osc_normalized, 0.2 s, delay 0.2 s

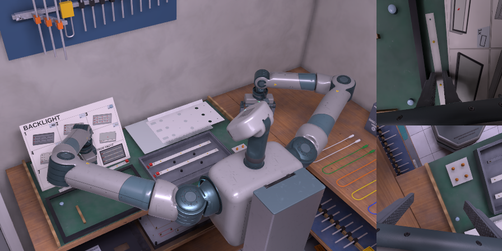R 489 -394 128, 0 0 -100, 49 87 0, 128. L 655 398 23, 0 0 -100, 100 6 0, 17. Base. Camera -652 701 1393, 65 -41 -64, -51 -86 2

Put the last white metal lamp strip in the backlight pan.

[0.000, 0.000, 0.000, 0.000, 0.000, 0.000, -1.00, -0.074, -0.093, 0.146, -0.004, -0.004, -0.154, 1.00, 0.000, 0.000, 0.000]
